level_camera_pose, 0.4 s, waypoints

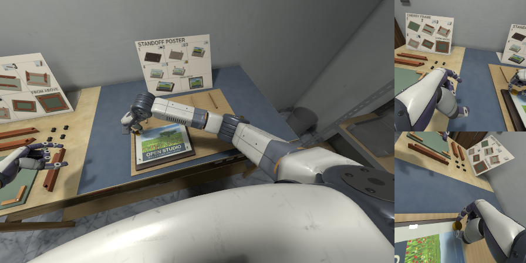R -285 518 346, 0 100 0, -95 0 32, 9, tips 9 29 125, 20 62 126, 6 45 70, -10 42 61, -21 41 56. L -485 435 190, 48 77 42, 66 0 -75, 38, tips 11 -9 124, 21 -88 125, 5 -36 72, -9 -34 63, -20 -35 59. Base. Head -15 56. Camera 585, 0 83 56, 100 0 0
R429630337500600500405500532009t500500500i500500500m500500500r500500500l500500500 L379609298548577542566500425038t500500500i500500500m500500500r500500500l500500500 B500500500 E500500

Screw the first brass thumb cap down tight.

R429630337500600500405500532013t507496500i494504500m500500499 L379609297548577542566500425037i500501500r500501501l501500500
